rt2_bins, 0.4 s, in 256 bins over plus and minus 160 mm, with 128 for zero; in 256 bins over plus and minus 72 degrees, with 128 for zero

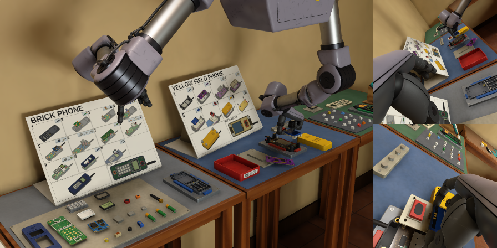R 250 -388 50, 7 0 -100, -13 -99 -1, 28, tips 15 17 108, 23 75 110, 5 45 65, -12 42 58, -28 39 52. L 320 281 293, 0 -17 -98, -18 97 -17, 96, tips 15 12 123, 26 -105 124, 5 -106 125, -16 -106 122, -40 -102 103. Base. Camera -834 987 767, 73 -58 -36, -63 -78 -3

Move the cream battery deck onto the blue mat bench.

0 138 66 129 128 128 128 222 128 128 128 128 128 128 128 128 128 128 128 129 128 128 128 128 128 128 128 128 128 0 128 128 128 128 128 128 128 128 128 128 128 128 128 128 128 128 128 128
